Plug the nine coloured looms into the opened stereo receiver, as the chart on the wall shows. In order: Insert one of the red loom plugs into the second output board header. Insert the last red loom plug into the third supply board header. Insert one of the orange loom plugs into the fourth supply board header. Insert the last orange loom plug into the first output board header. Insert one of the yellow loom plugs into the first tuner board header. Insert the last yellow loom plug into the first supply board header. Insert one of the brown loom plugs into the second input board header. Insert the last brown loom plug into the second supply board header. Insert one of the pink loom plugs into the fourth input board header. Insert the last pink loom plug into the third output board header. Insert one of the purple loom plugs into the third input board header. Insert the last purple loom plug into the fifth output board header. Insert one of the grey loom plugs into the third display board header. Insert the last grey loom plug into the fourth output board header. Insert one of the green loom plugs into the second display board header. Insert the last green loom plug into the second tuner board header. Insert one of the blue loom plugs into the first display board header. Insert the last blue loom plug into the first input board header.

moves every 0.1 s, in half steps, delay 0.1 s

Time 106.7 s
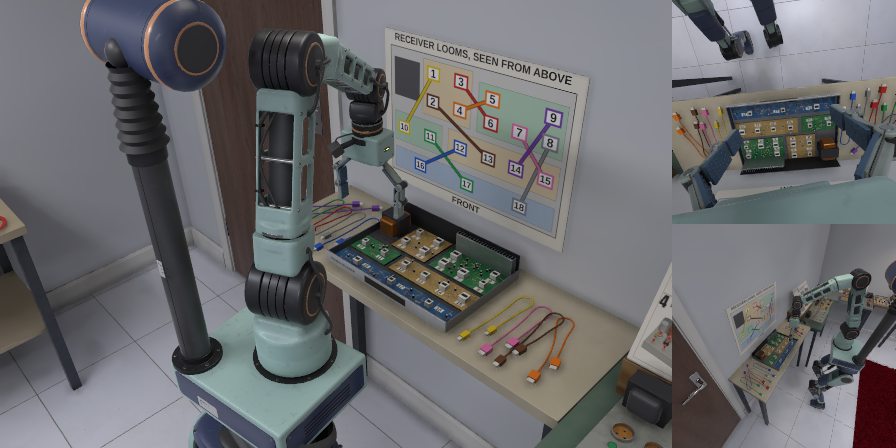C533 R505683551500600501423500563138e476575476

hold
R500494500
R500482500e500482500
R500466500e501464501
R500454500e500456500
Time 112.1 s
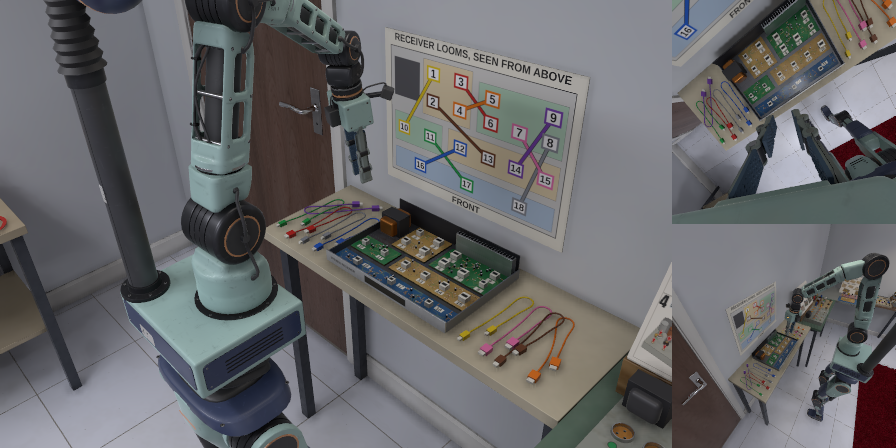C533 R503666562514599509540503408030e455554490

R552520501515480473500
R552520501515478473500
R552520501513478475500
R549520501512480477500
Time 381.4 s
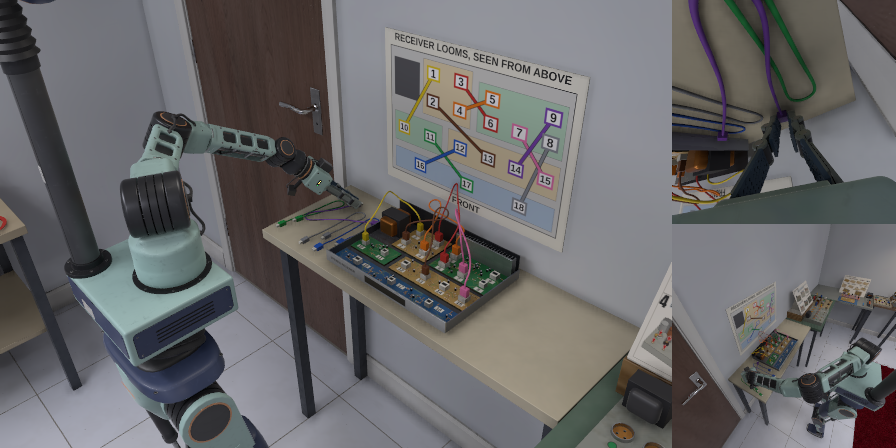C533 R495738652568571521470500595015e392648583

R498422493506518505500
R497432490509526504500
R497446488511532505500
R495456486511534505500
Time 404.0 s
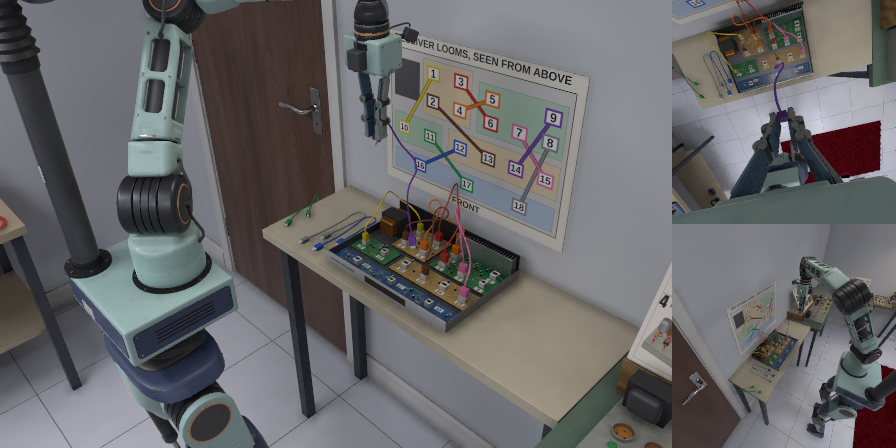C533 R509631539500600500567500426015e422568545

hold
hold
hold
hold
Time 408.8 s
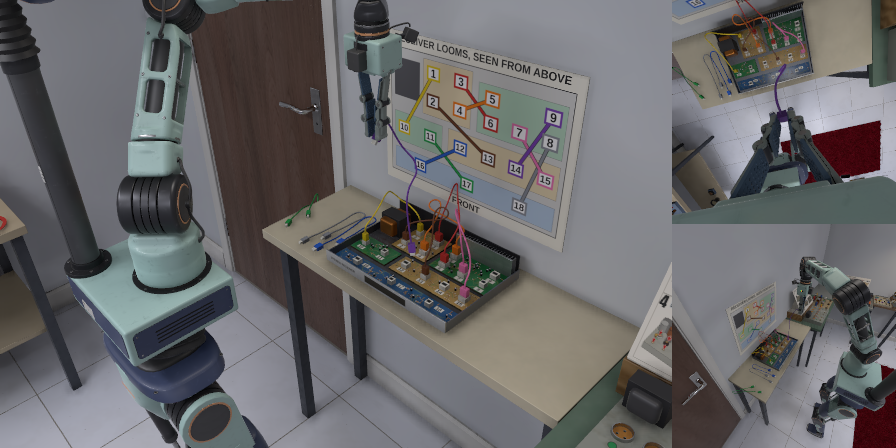C533 R509631539500600500567500426015e422568545

hold
hold
hold
hold
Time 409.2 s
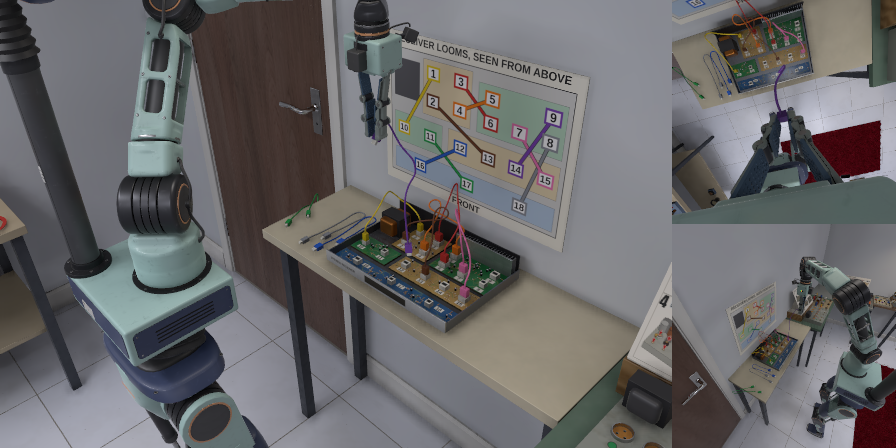C533 R509631539500600500567500426015e422568545

hold
hold
hold
hold
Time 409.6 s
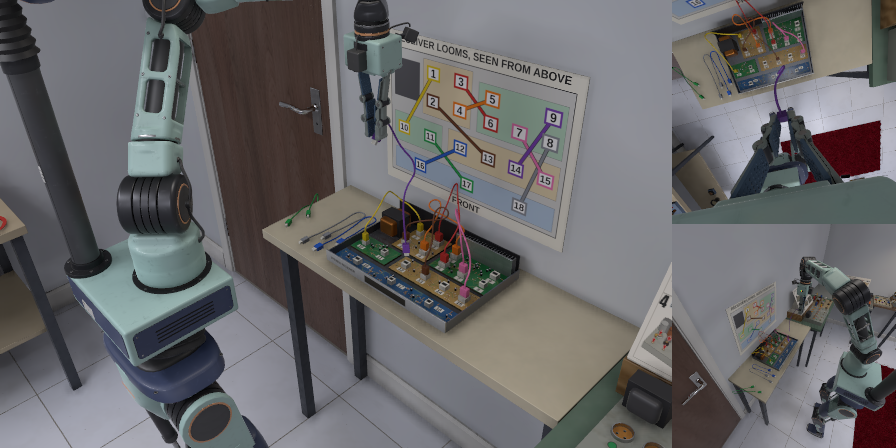C533 R509631539500600500567500426015e422568545

hold
hold
hold
hold
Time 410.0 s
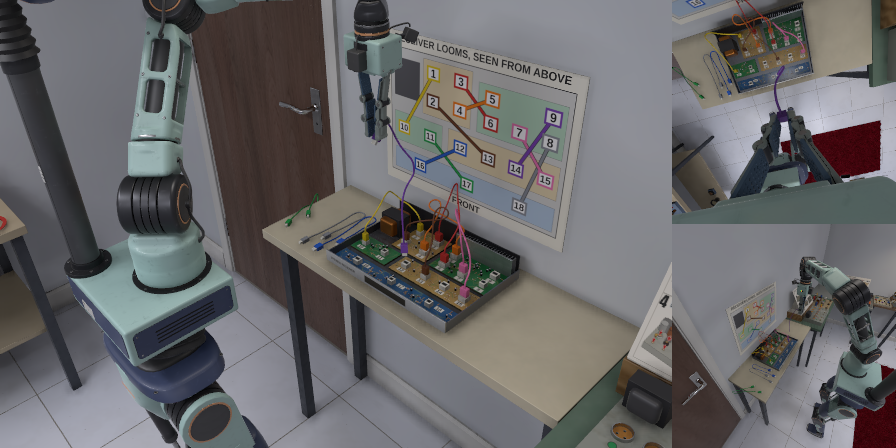C533 R509631539500600500567500426015e422568545

hold
hold
hold
hold
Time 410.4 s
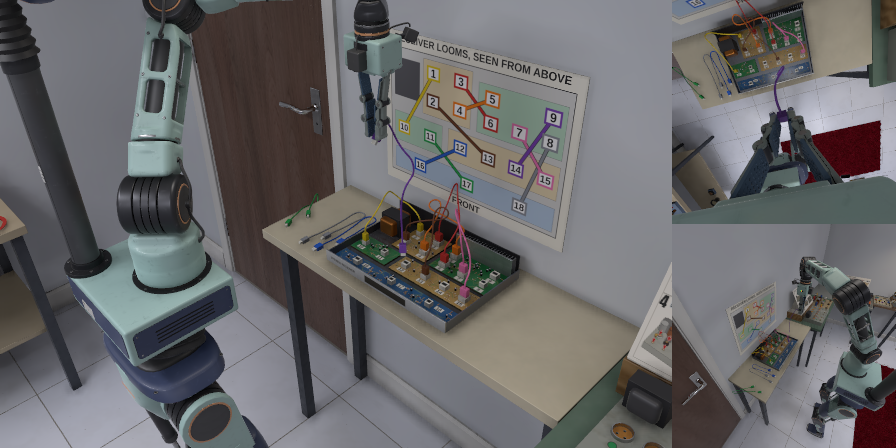C533 R509631539500600500567500426015e422568545

hold
hold
hold
hold
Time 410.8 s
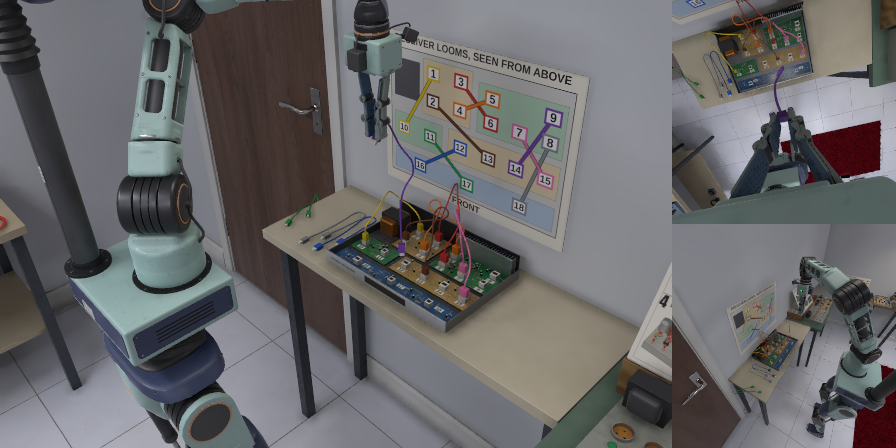C533 R509631539500600500567500426015e422568545

hold
hold
hold
hold
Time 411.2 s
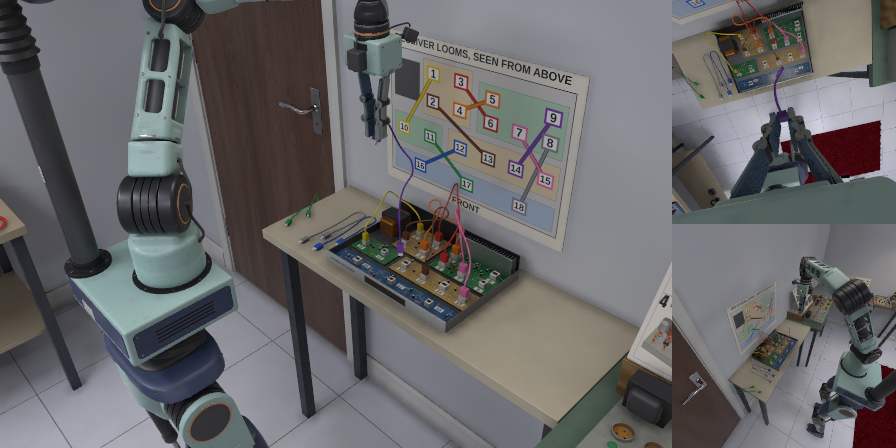C533 R509631539500600500567500426015e422568545

hold
hold
hold
hold
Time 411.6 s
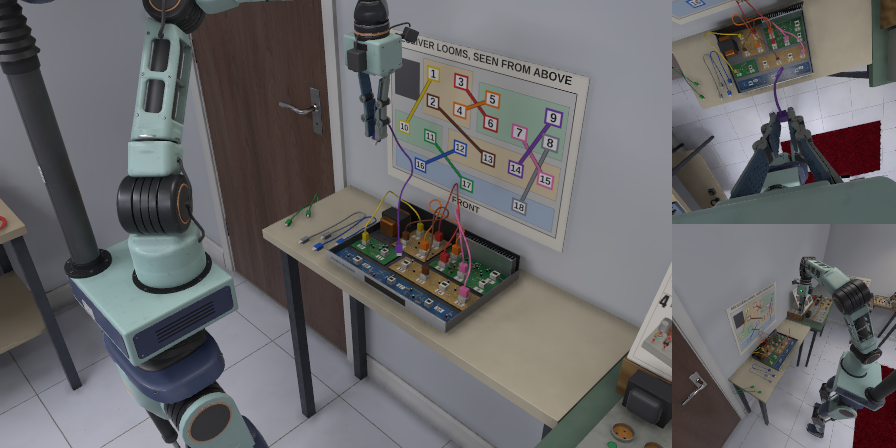C533 R509631539500600500567500426015e422568545

hold
hold
hold
hold
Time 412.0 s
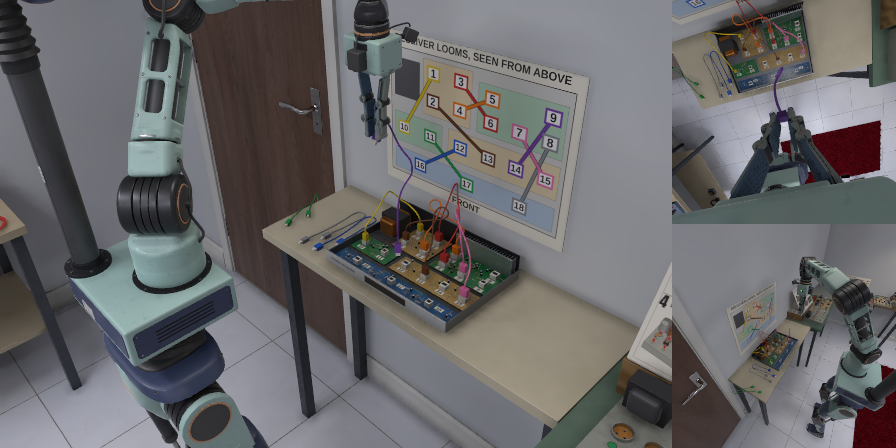C533 R509631539500600500567500426015e422568545

hold
hold
hold
hold
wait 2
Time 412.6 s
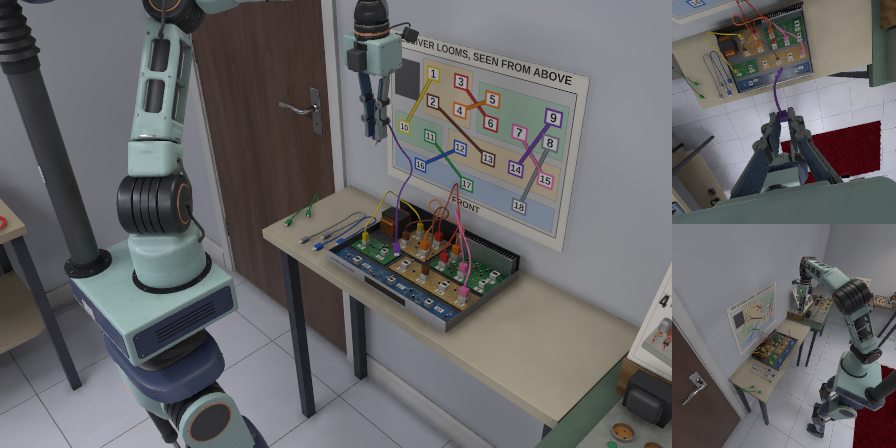C533 R509631539500600500567500426015e422568545

hold
R501532498
R504566498
R505590496
R505600496
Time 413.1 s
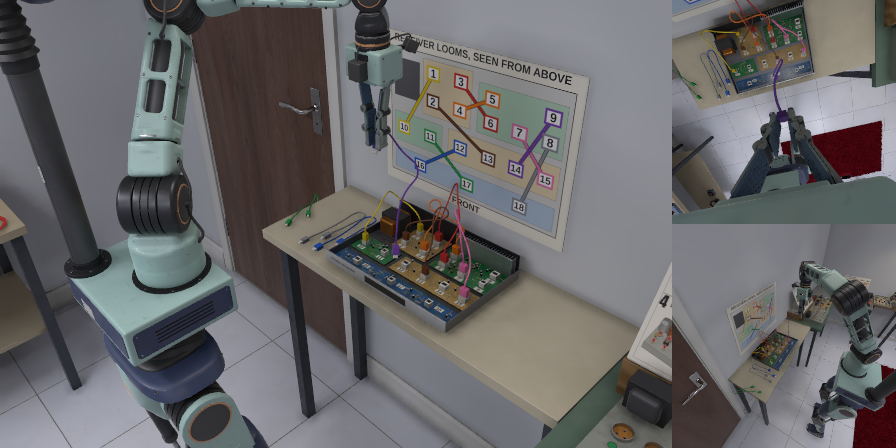C533 R509638539500600500567500426015e422569547

R502608497
R504608501502500497500
R516604505507500490500e515520521
R531600508513500482500e519514511
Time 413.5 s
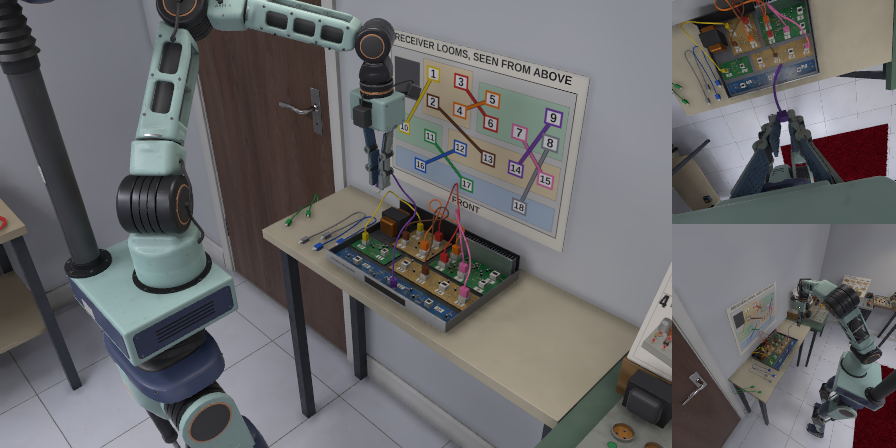C533 R510661539500600501567501426015e425573551

R545584510520500475500e525502493
R553574512526500472500e531492481
R556566511527500470500e540490472
R557566514525500469500e548494468
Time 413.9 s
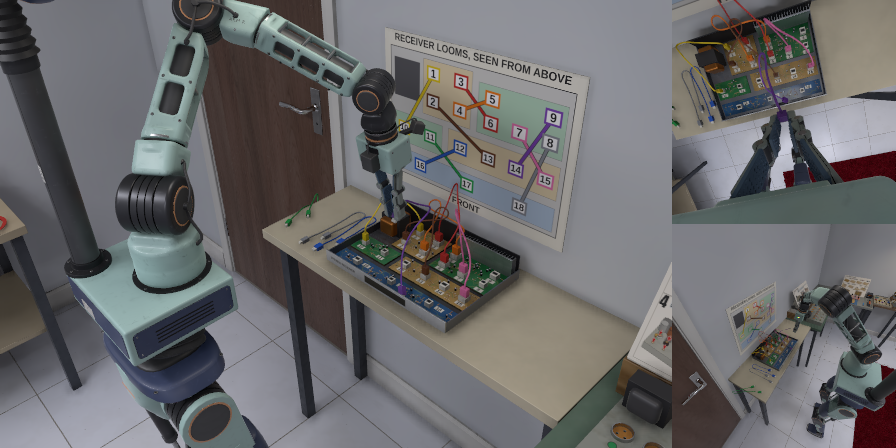C533 R519680541515598515567501426015e432575551

R557564514525500469500e558504471
R555564513525500469500e567520482
R556566511527500470500e577542499
R555570510526500472500e581568514
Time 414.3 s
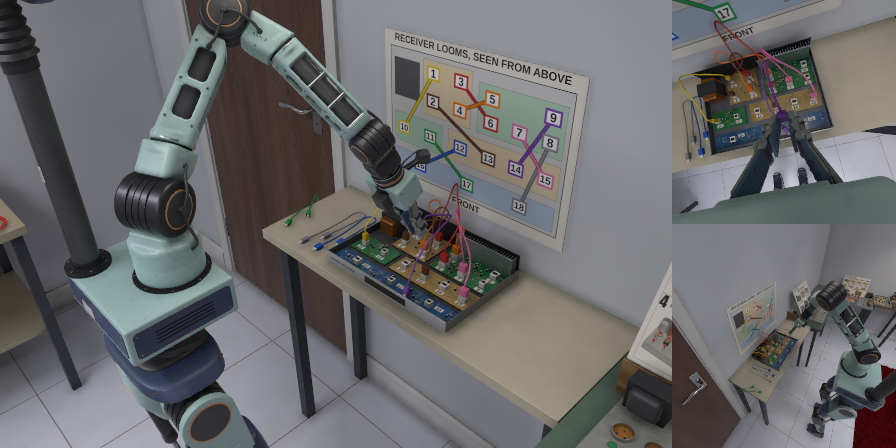C533 R529693544533589531567501426015e445577546

R550576509522500474500
R541578508518502476500
R525578506512502484500
R512576504506500492500
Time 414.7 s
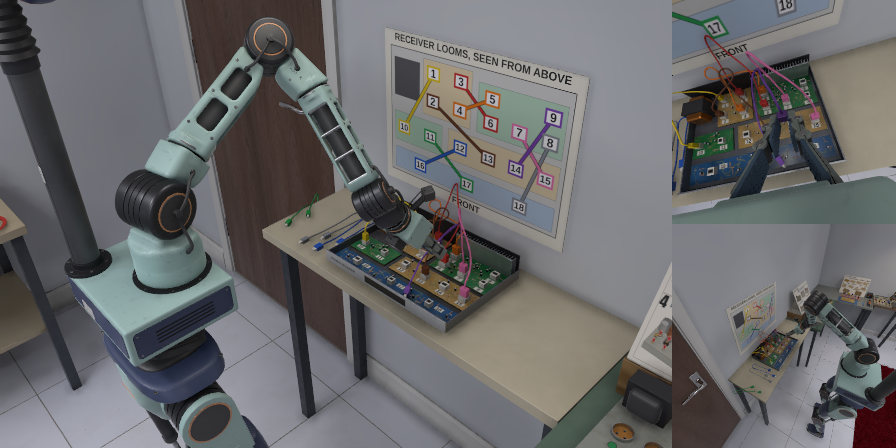C533 R540710546549575544567500426015e462594550

R506562502
R502546501
R500524500
hold
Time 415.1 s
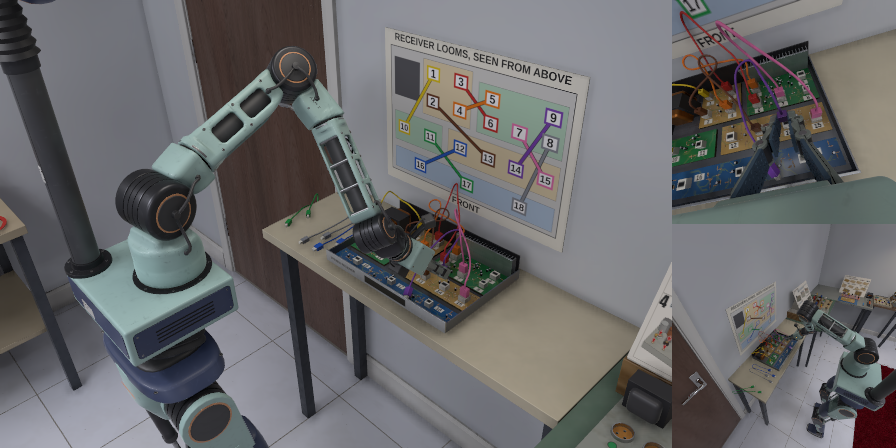C533 R543726546553570547567500426015e469608553

hold
hold
hold
hold
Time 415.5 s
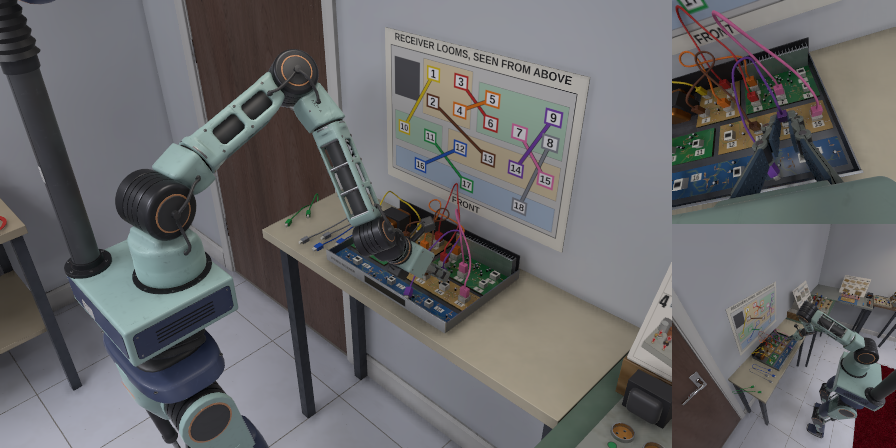C533 R543727546553570547567500426015e469609553

hold
R500504503
R502510504
R503512502
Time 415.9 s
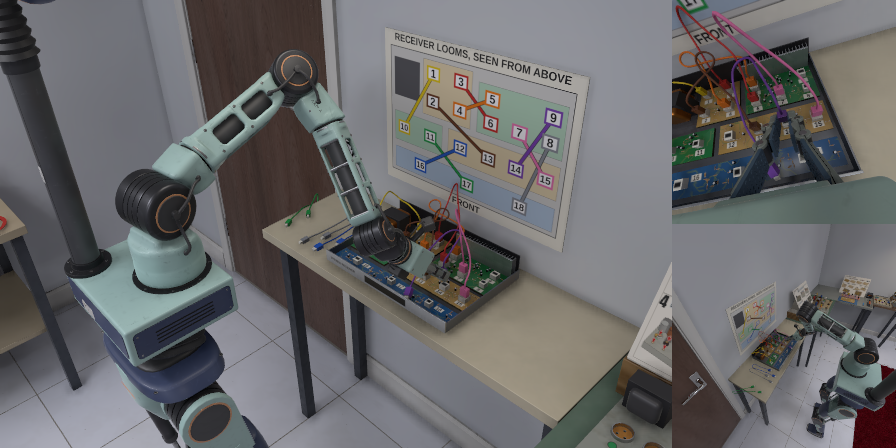C533 R543727546553570547567500426015e469609553

R504512501
R502510501
R500508503
R500508503
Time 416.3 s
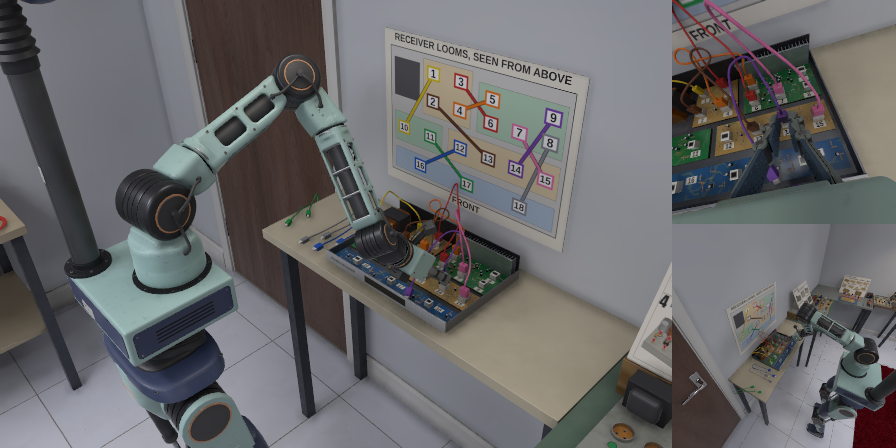C533 R544729547553570547567500426015e470611553

R502510501
R502512501
R500512500
R498510499
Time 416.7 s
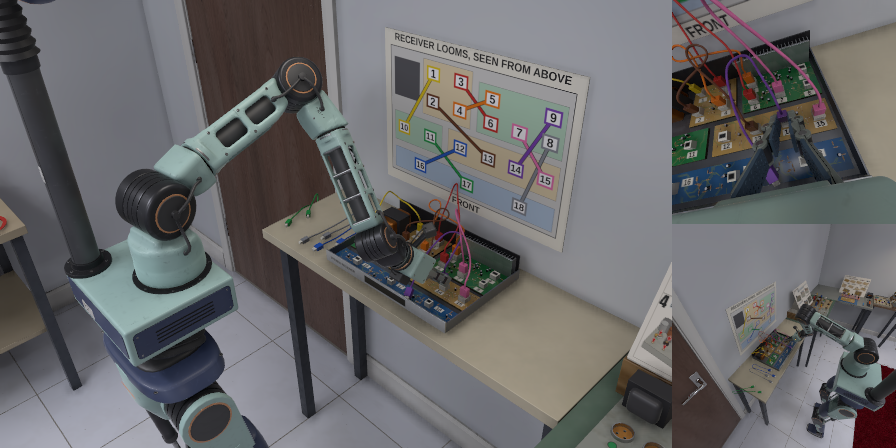C533 R544732547553570547567500426015e471613554

hold
hold
R498510499
R500516500
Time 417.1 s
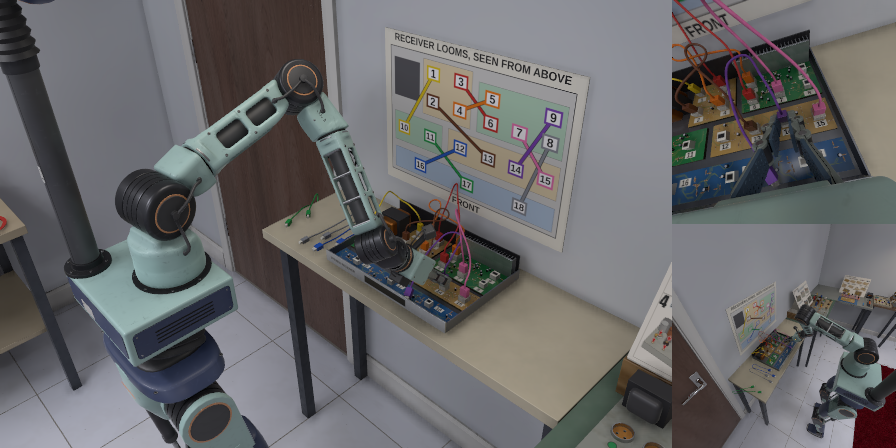C533 R544732547554570548567500426015e471614554

R499520502
R497520500
R499520502
hold
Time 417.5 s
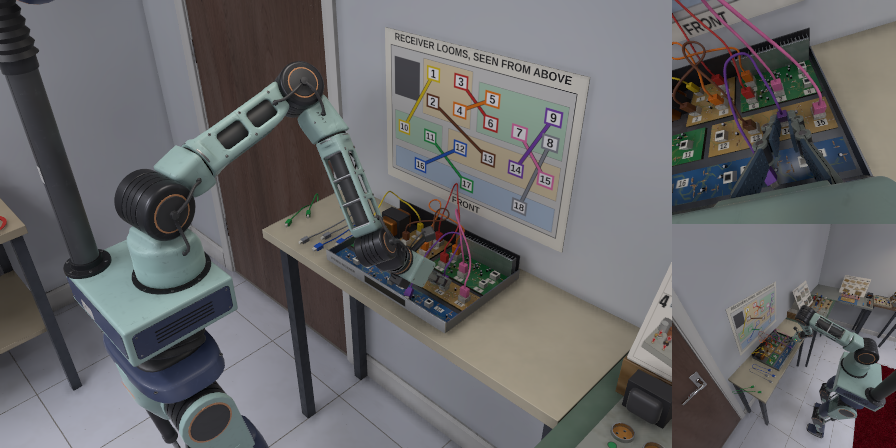C533 R544734547554570548567499425015e472616554

hold
R497516500
R497520500
hold
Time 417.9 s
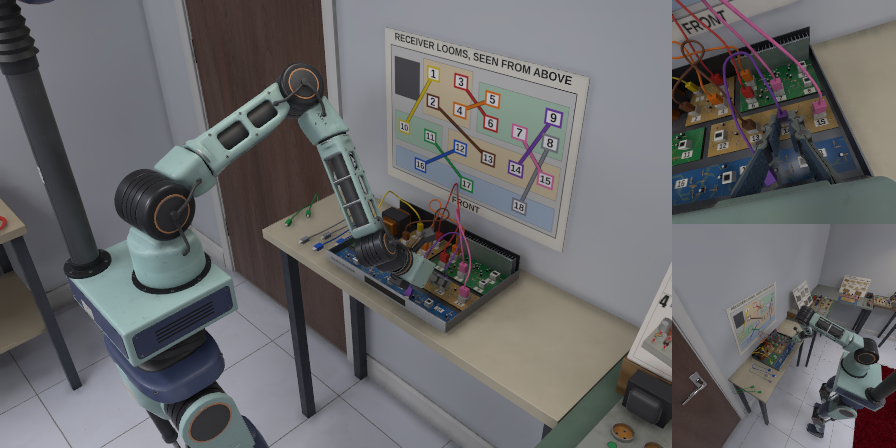C533 R544734547554569548567500425015e472616554

hold
R499510502
R499502502496500505510
R497500500498500503507
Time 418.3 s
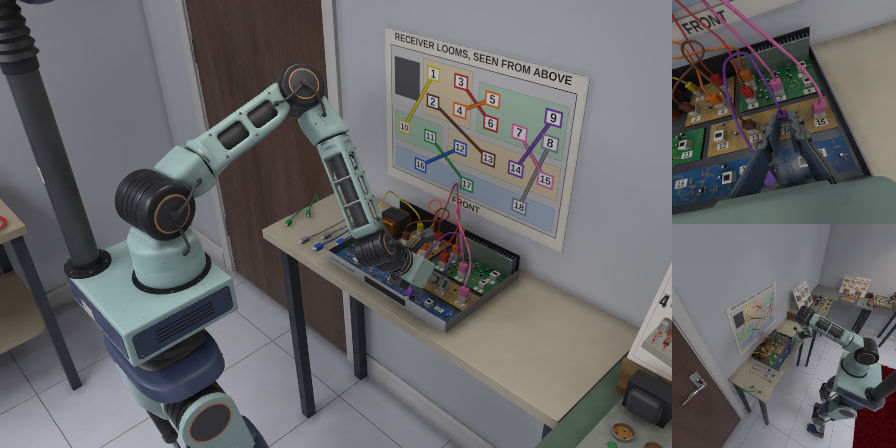C533 R544734547554570548567500425015e472616554

hold
hold
R501494498
R491476491
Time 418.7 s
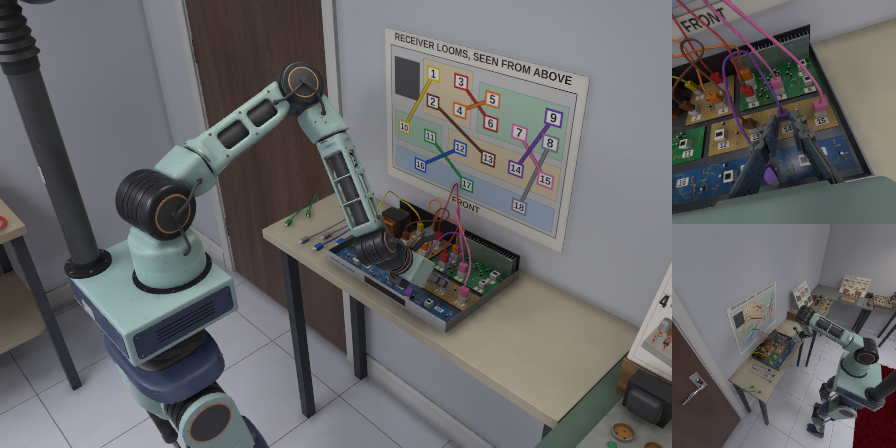C533 R544734547553570547567500425022e471615554

R480456483
R479434482
R485420487499498502500
R486412495495498506500
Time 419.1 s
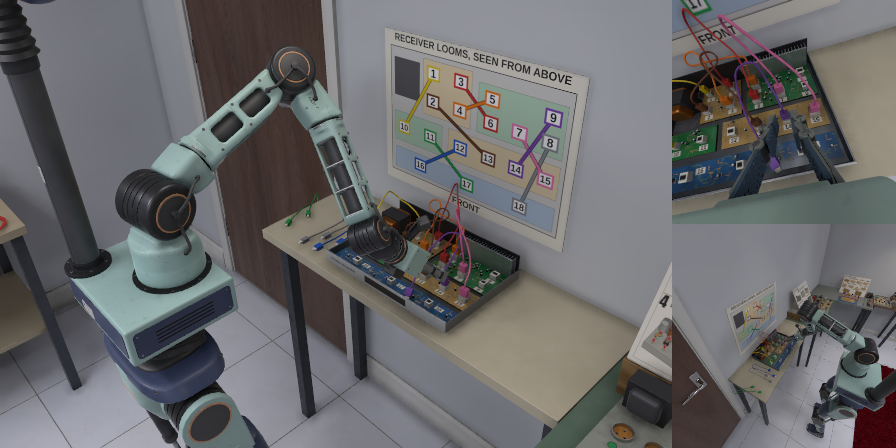C533 R540723544553571547567500425022e469607553

R487418501491500513500
R482446504483500520500
R478478504478500526500
R478494504476500527500e467472501
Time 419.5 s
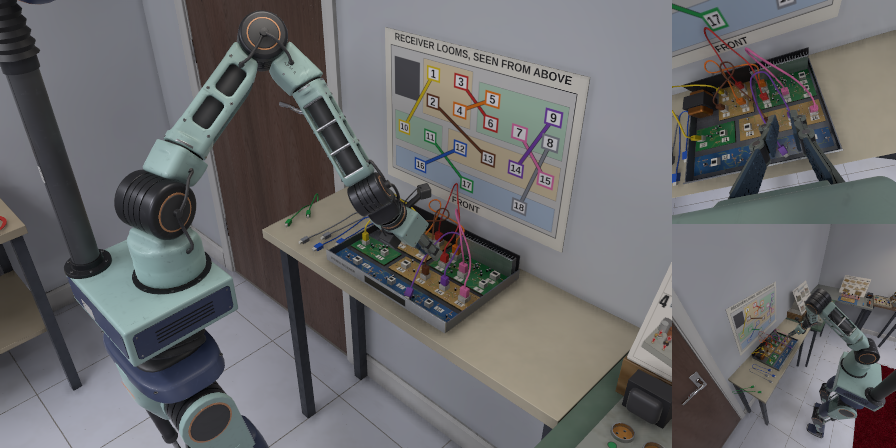C533 R536708544544580540567500426022e458589549

R478498504476500527500e472486512
R476498505476500527500
R478498504476500527500
R478500504476500527500
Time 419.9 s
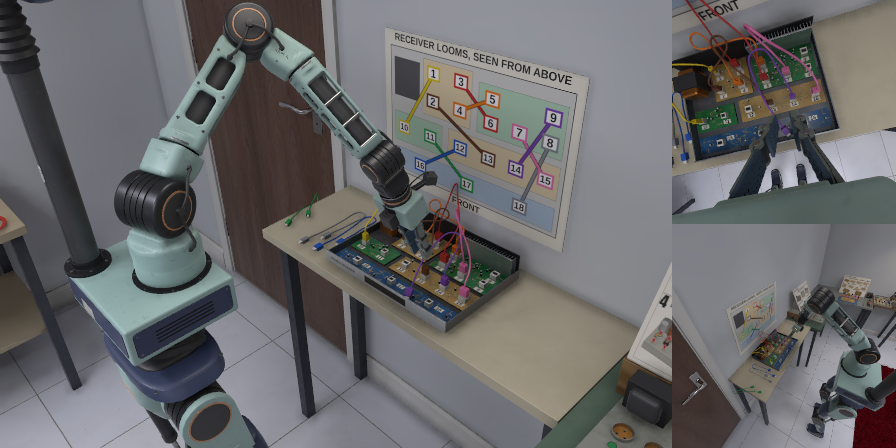C533 R532708545529592527567500426022e452585550

R476500502476500527500
R475500504476500527500
R475500504476500527500
R473500503477500528500
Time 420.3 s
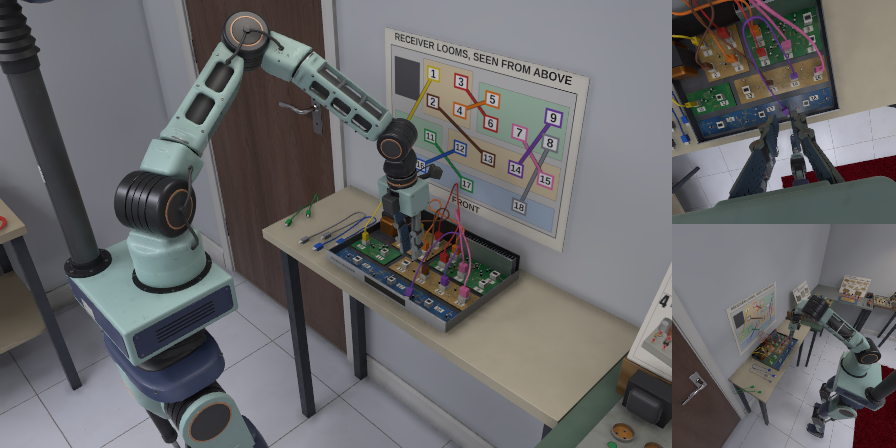C533 R526707545507600507567500426022e449591558

R476500502477500528500
R482500501481500523500
R484500501484500518500
R489500502490500510500
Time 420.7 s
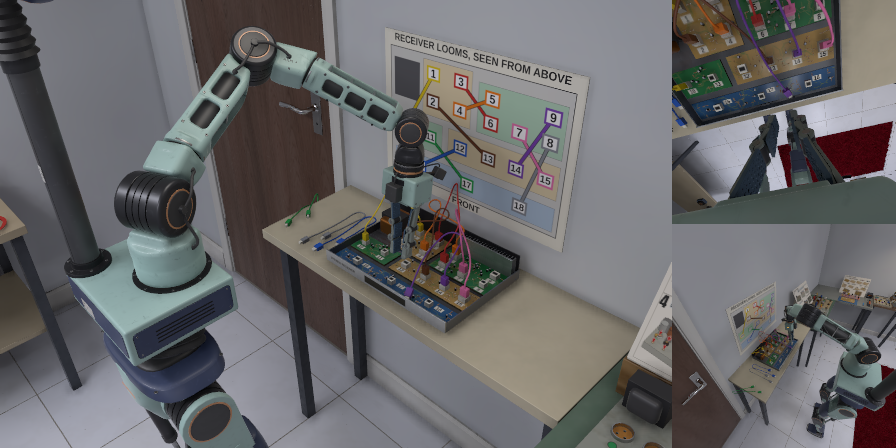C533 R521707546489599490567500426022e450600563

R494500501496500505500
R497500500499500502500
hold
hold
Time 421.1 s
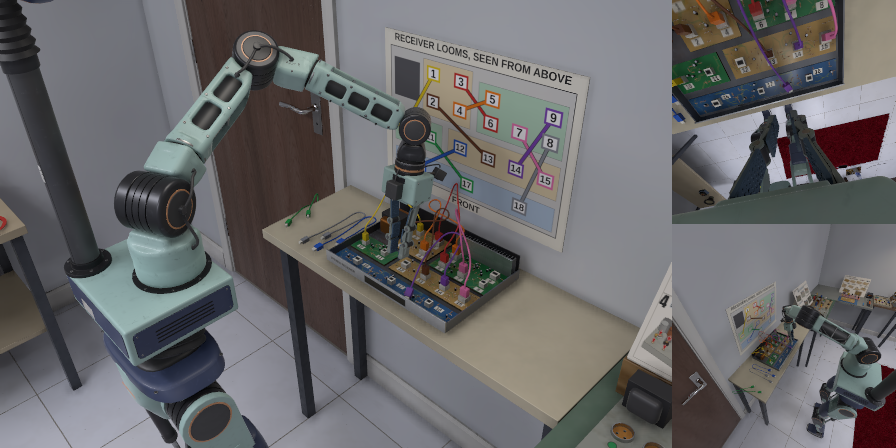C533 R520707546486598487567500426022e451603564

hold
R502502501
R504508498502494501500e501518508
R509520494502484501500e500540520
R514530495502474501500e497558528
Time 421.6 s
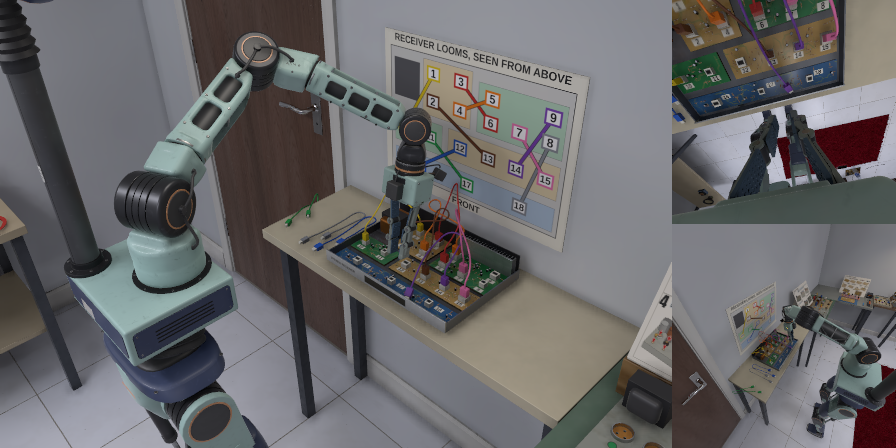C533 R520708546485598487568500427022e451604565

R519534494501466498500e494572532
R522530496501464498500e494572528
R520524500501466498500e494564522
R513516499501476498500e494546515
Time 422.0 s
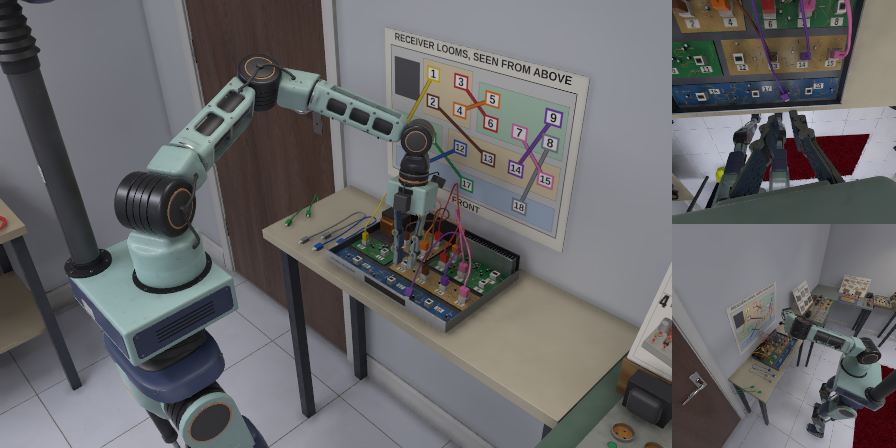C533 R524714545489598485583501445022e450619571

R506508499
hold
hold
hold
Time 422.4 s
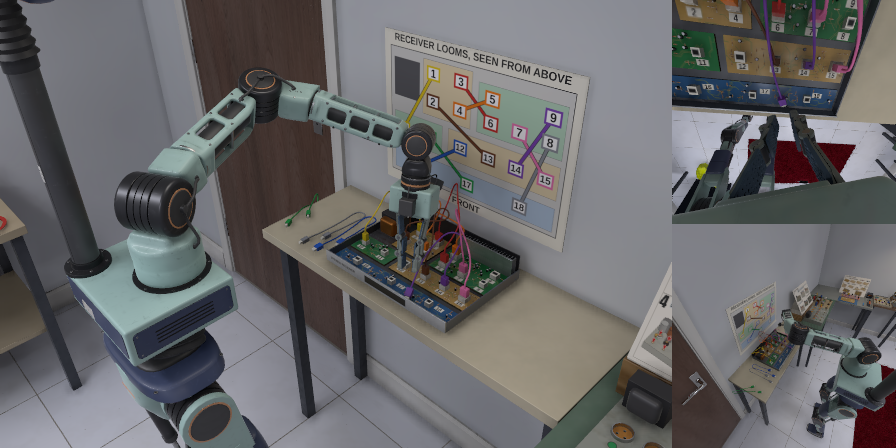C533 R526716545491598484589501454022e450625573

R499500502500500500505
hold
R500500500
hold
hold
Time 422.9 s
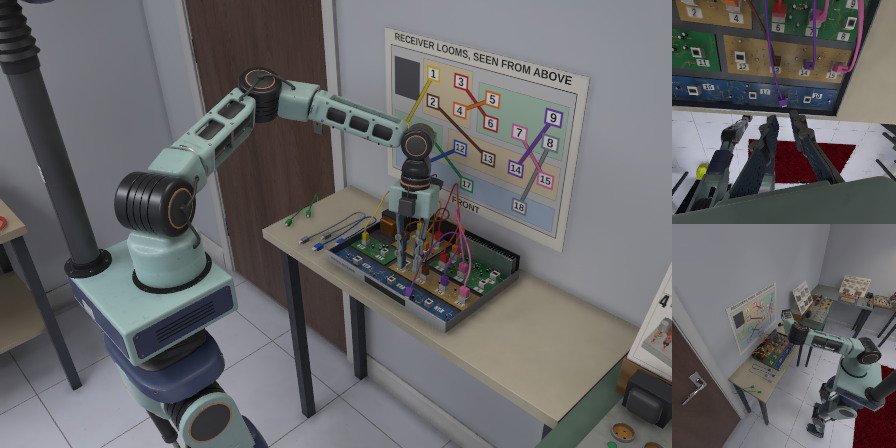C533 R526716545491598484589501454022e450624573

hold
hold
hold
R500520500500500497500
R499542502
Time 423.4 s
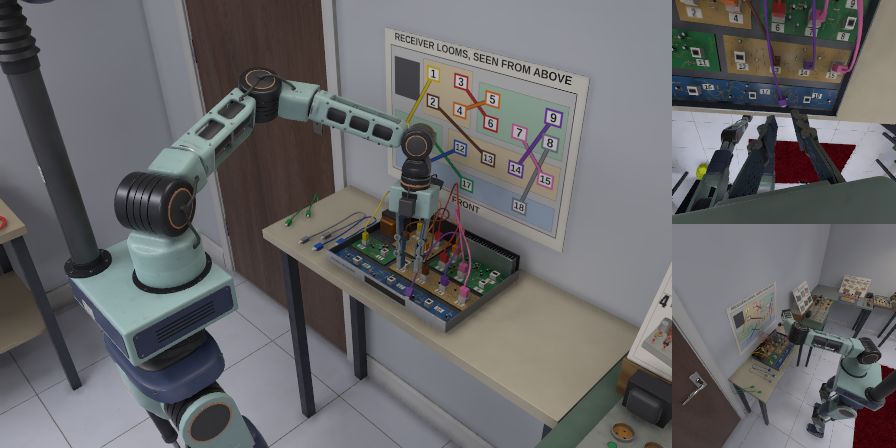C533 R526716545491598484589501454027e450624573

R499554502498502499500
R500552500498502499500
R500542500500500497500
R499528502
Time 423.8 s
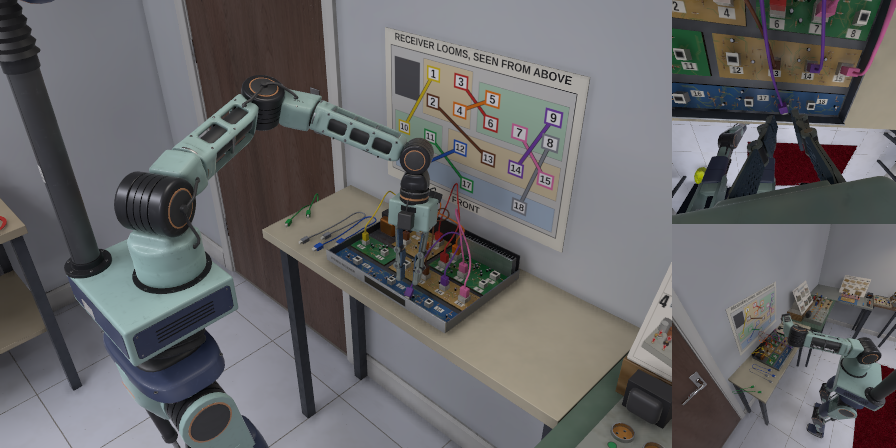C533 R526727545492598483588499453027e450630574

R499516502
hold
hold
hold
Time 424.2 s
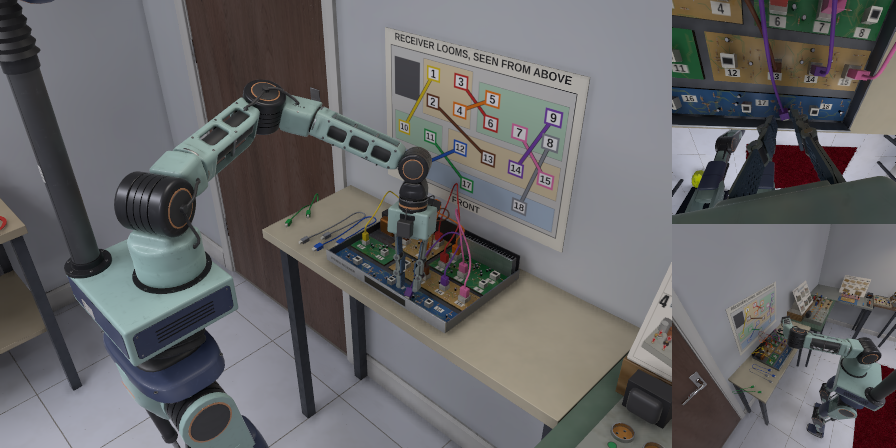C533 R525731545493598483588498453027e450632574

hold
R500506500502500501500
R501512498505498504500
R501516498
R500514500
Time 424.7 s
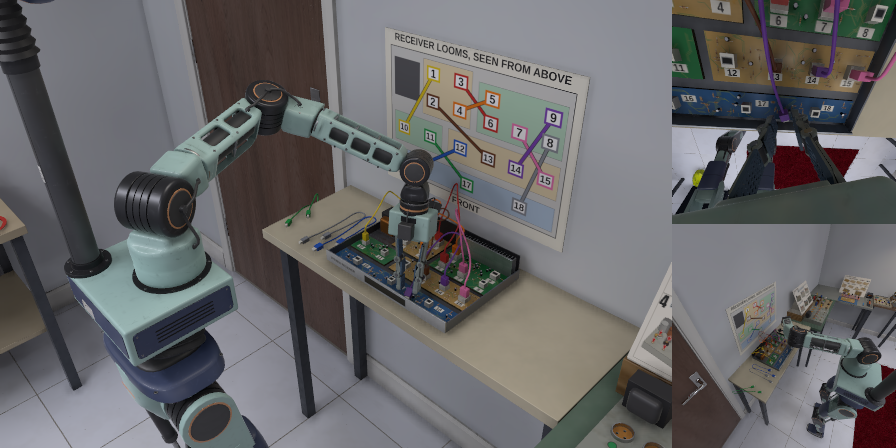C533 R525732545492599485589500454027e452632573

hold
R500502500
R501500498500500500473
hold
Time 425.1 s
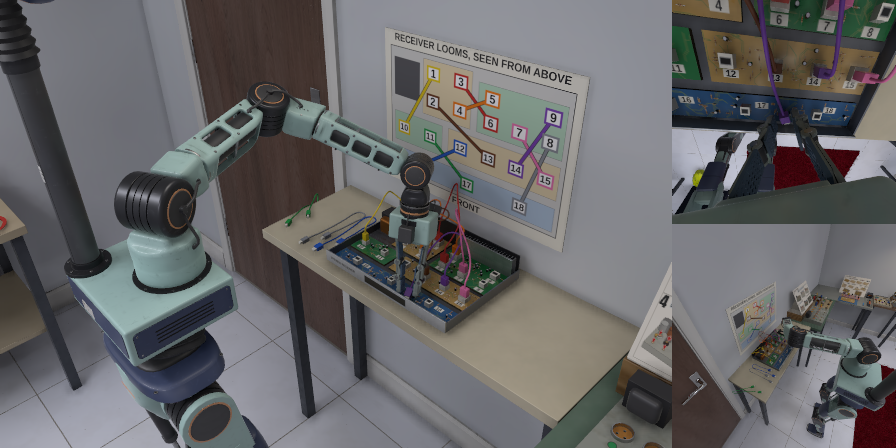C533 R526734545492599485589501454027e452633573

R500500500
hold
hold
hold
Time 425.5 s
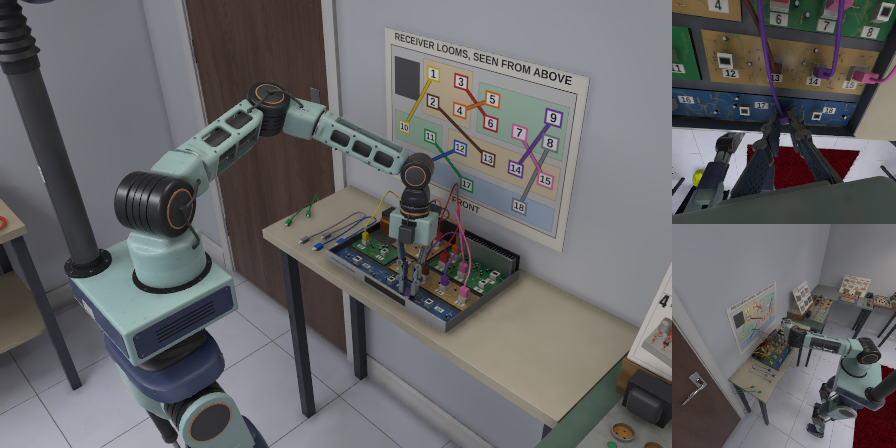C533 R526734545492599485589501454015e452633573

hold
hold
R500470500e493490502
R500440500
R502422501501500498500
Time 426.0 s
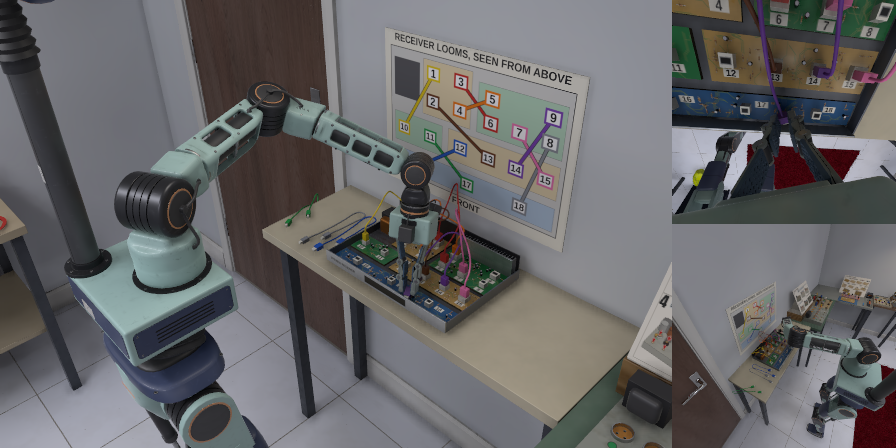C533 R526732545492599485589501454015e452632573

R509424501504502498500
R526434504511506491500
R541452508521508485500
R552472510527510480500e516466482
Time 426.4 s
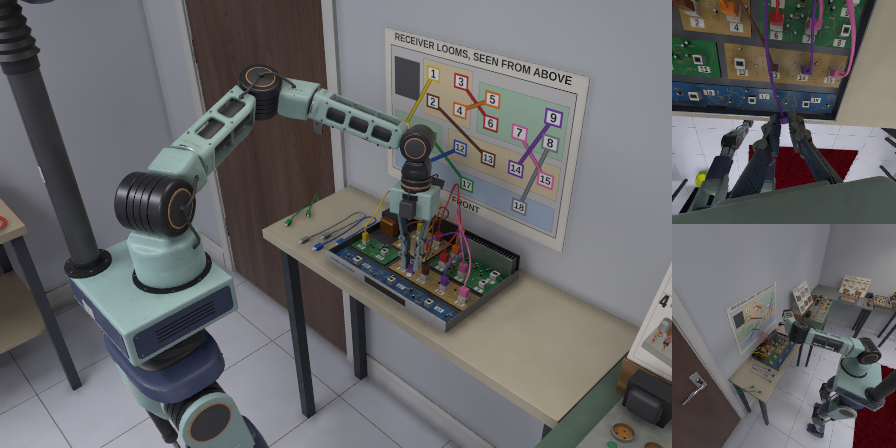C533 R528716546495599490588499452015e450622572

R556488508528510478500e517476483
R556496511528510476500
R555496510528512476500
R556496511529512477500
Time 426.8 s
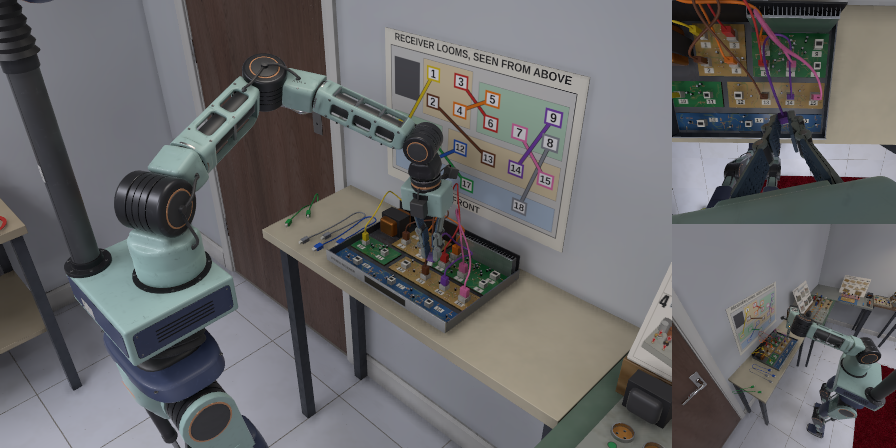C533 R540712548511599510584497446015e454615568

R555496510529510477500
R555496510528510476500
R555496513528512476500e524498480
R553496512528512478500e526506482
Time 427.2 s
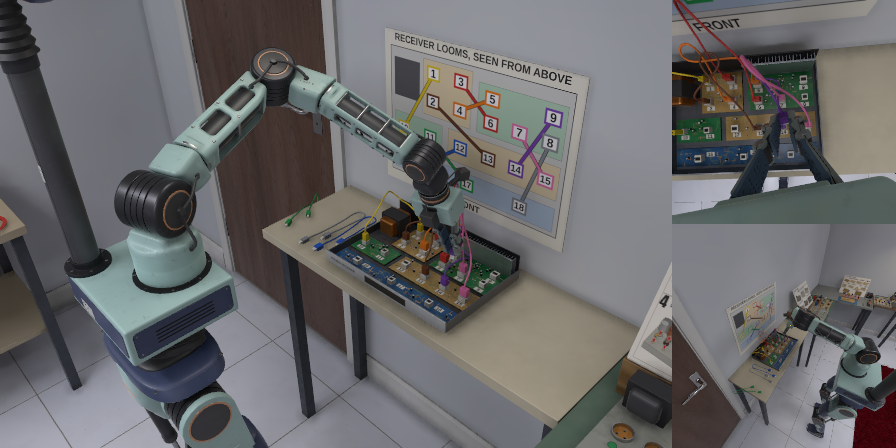C533 R552711550529591529578495438015e460611563

R555498510528510478500
R556496508529510477500
R556498511529510477500
R553512512526510477500
